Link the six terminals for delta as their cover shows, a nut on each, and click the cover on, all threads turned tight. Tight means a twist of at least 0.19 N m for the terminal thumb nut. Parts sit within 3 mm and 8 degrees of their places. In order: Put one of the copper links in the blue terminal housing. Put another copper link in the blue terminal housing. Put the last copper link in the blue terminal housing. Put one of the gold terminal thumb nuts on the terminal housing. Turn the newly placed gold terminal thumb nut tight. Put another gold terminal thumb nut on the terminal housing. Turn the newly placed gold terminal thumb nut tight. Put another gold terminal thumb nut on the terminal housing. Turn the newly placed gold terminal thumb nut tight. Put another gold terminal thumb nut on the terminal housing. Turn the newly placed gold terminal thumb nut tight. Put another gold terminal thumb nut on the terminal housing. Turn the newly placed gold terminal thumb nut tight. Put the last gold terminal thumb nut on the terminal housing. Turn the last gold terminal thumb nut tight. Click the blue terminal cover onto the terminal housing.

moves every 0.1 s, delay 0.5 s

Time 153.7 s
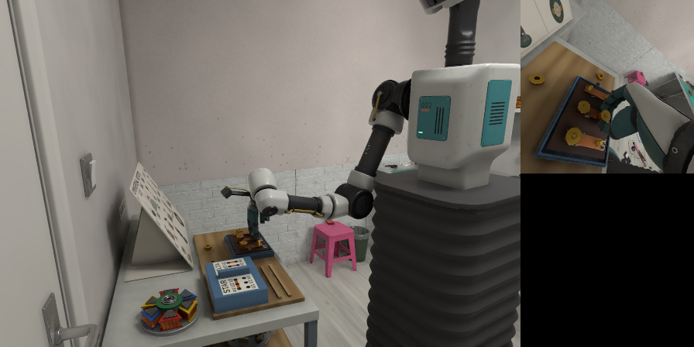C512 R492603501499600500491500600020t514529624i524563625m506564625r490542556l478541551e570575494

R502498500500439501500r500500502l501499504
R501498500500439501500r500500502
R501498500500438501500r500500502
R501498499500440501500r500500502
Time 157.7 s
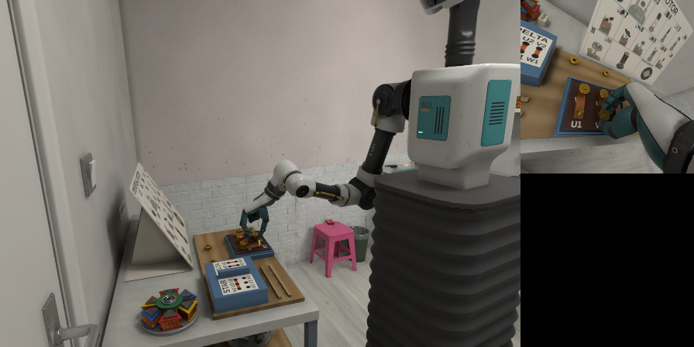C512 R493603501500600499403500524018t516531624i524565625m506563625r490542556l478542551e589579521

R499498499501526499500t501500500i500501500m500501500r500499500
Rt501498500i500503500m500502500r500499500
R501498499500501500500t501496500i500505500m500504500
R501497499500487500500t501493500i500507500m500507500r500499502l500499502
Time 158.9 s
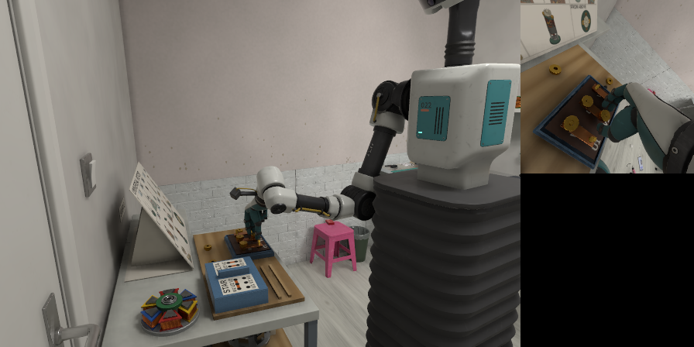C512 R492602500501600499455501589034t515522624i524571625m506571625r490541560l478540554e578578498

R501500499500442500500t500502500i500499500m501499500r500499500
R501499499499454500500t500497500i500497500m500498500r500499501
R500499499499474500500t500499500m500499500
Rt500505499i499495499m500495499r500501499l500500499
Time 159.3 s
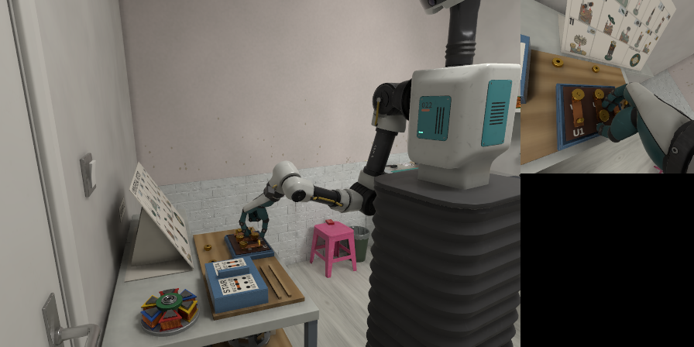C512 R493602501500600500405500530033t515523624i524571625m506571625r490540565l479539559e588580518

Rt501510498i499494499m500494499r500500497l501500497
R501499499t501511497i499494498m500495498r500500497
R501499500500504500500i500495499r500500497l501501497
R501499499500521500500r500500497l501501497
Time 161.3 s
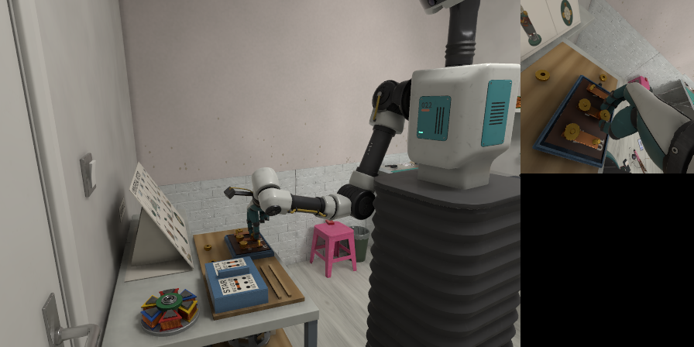C512 R492603500499600500487500599018t514530624i524563625m506564624r490542557l478542551e571575494

R503497501501436501500t501501501i500498500m500498501r499500506l500500506
R502498501501434501500t501505499m500499500l500500504
R501498500500434501500t501504500i500496500m500498500
R501499500500436501500t500505500i500495500m500495500r500500501
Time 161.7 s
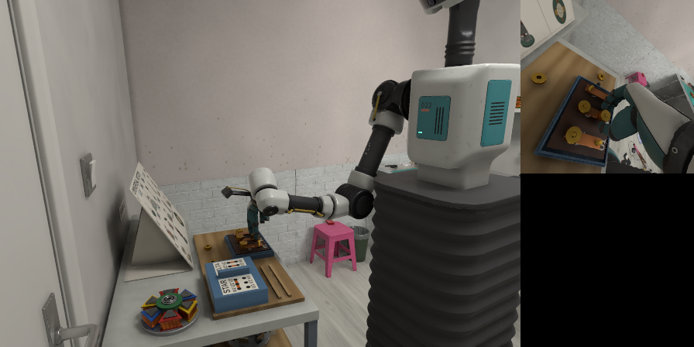C512 R492602500499600499483501599029t514525624i524569625m507569625r491541558l478540553e572576494

R501499499500439500500t500502501i500495500m500491501
R501499499499456500500t500503500i500494500m500496500
R501498498499478500500t500504500i500495500m500495500
R501499498499494500500t500505500i499499500m500499500
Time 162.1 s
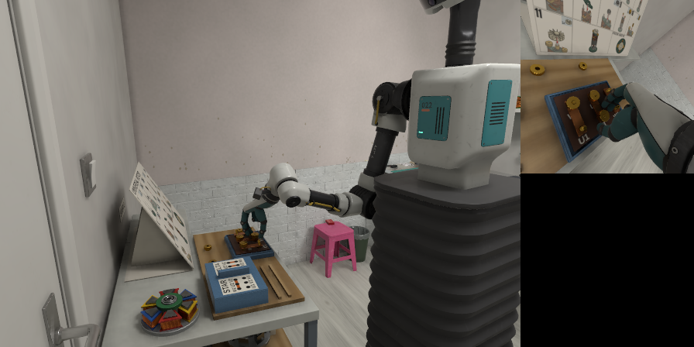C512 R493602501500600500416500555031t515524624i524570625m507570625r490540565l479539559e586580509

Rt500501500i499497499m500499500
Rt501505498i499495498m499497498r500500499l500500499
Rt501509497i499492498m499494497r500500497l501500497
Rt502516495i499490497m500491496
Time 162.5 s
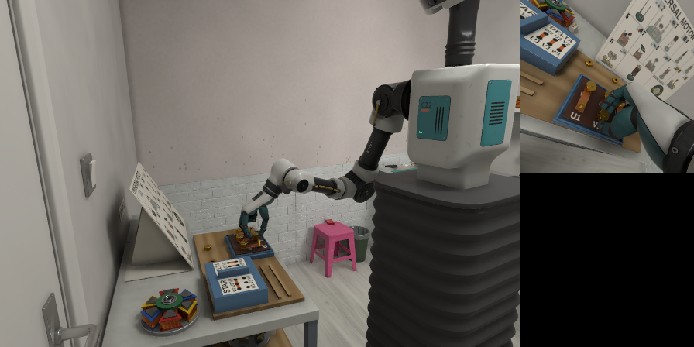C512 R493602501500600501402500481021t515528624i524565626m507564626r490540566l479539559e587574537

R501499499500502500500t502521493i498487496m500490496r500500497l501501497
R501500498500510500500m500490496r500500497l501501497
R501501498500518500500t502521493i498487496m499489496
R501501498500523500500r500500497l500500498
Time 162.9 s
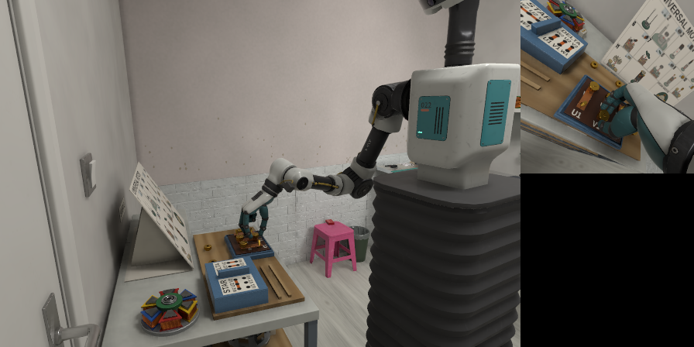C512 R493602501499600500403500475019t515529625i524564626m506564626r490540566l479539559e587572540

R500501499500525499500t504521493l500500498
R500500499500525499500r500501497l500500498
R501500499500525499500
R501501499500525500500t506520494i497490497m500490496r500501498l500501499
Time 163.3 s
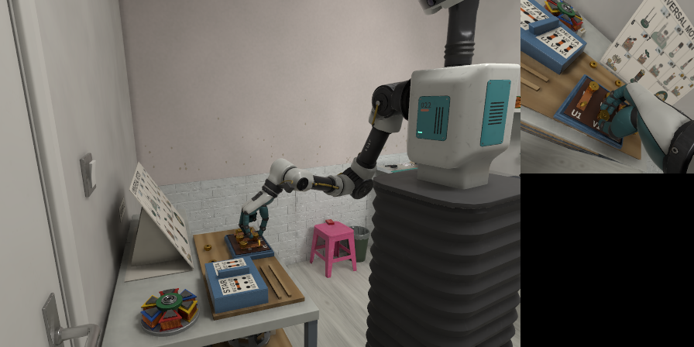C512 R493602501499600500402499479016t515531624i524563626m506562625r490540562l479540555e588573538

R501501499500526500500
R501500499501526500500t506519494i498490497r500501499l500501499
R501500499501526499500t506518494m500491496l500501499
R500501499500526499500t506517495i498490497r499501499
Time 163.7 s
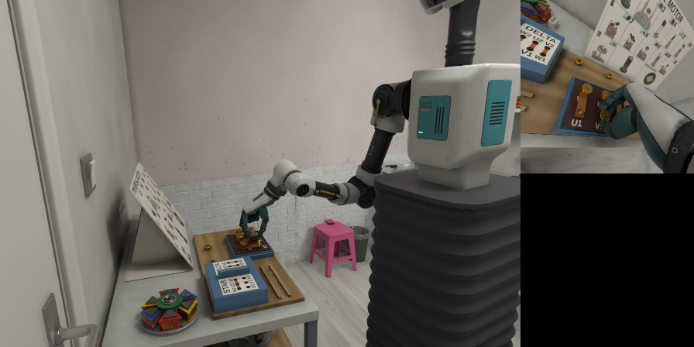C512 R493603501500600499401500510016t512531624i525561625m506562625r490540559l479540553e589578526

R501501499500526499500t506516495i498491497r499501499
R501500499500525500500t507516495
R501500499500525499500i498492497
R501500499500526499500t508516495
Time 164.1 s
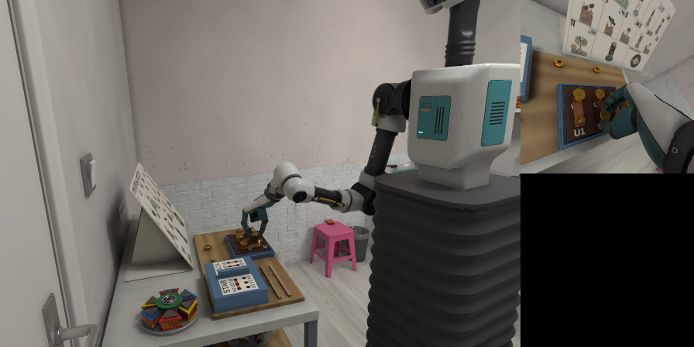C512 R493603500499600499409499542016t513531624i524562626m506562625r490542557l478541552e588580513

R501500499500527499500
R501500499500526500500t509518494i498492497m499489496
R502500499500523500500t510519493i498491497
R502500500500515500500t511520493m499488495
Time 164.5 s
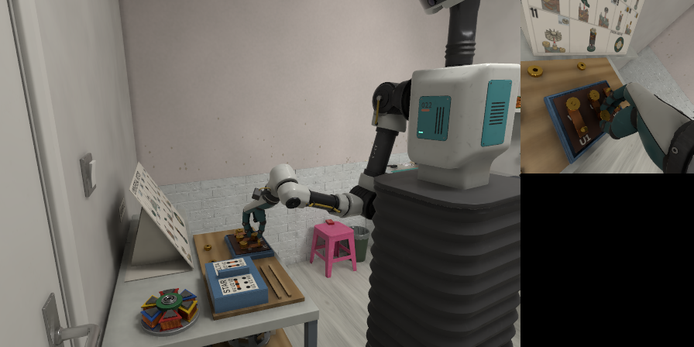C512 R493603500499600500427500569016t512531624i524561625m506563625r490543556l478542551e584580504

Rt511521493m499487494
Rt506520493i498491497m500486494
Rt505521493
Rt504519494i498493498m500487495
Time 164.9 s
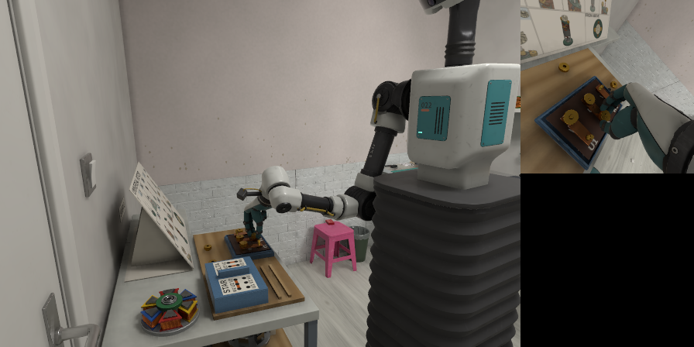C512 R492603500499600499454500589016t511531624i524560625m506564625r490543556l478542551e578578498

R503499500t502509498i499497499m499494498
R503498500t500499500i500501500m499500500
Rt500498500i500503500m499502500
Rt500496500i500505500m500504500
Rt500492500i500510500m500507500r500498502l500499501
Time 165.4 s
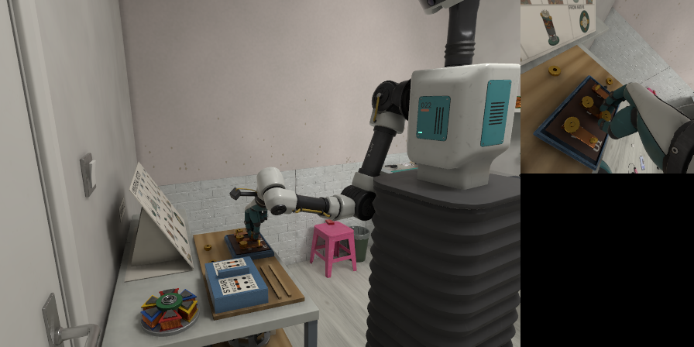C512 R492603500499600499466500594015t516531624i525559625m507564625r490543556l478542551e576577496

Rt500497500i499506500m500502500r501497503l501497503
R500498499500490500500r500499506l501498505
R500498499500476500500t499501500r500500505l500500504
R501498500501466500500r500499504l500500503
R502497500501463500500t499502500i500499500m501497499r500500505l501500504
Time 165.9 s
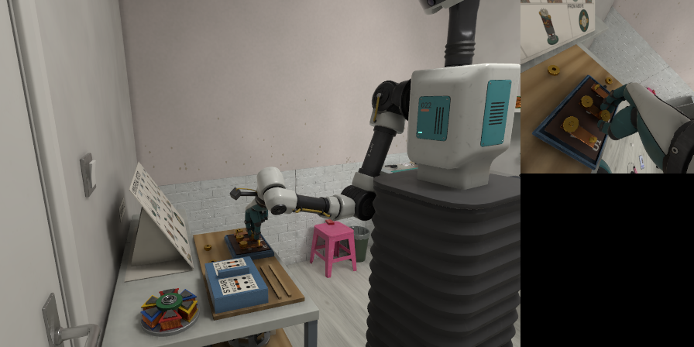C512 R493603500499600499466500594023t516528624i525564625m506567626r490543556l478542551e576577496

R502497500500472500500t500504500i500496500m501495500
R501498499500485501500m500495500
Rt500504500i500496500m500495500l500500501
Rt500503500i500496500m500496500
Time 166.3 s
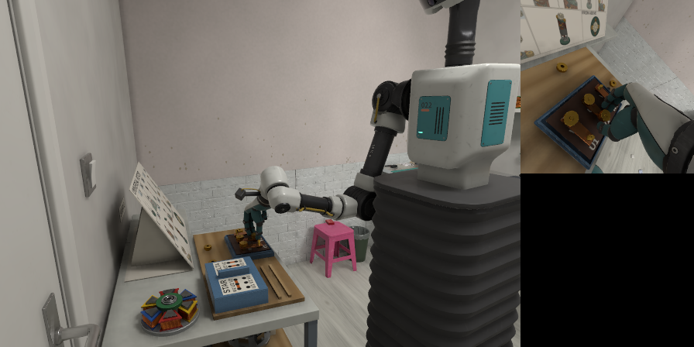C512 R492603500500600499449501586029t516525624i524569625m506569626r490541562l478540556e578578498

Rt500499500i500496500m500499500
Rt500501500i499500500m500498499
Rt501506498i499499499m500496498r500500499l500500499
Rt501513496i499496498m500493497r500500497l500500497
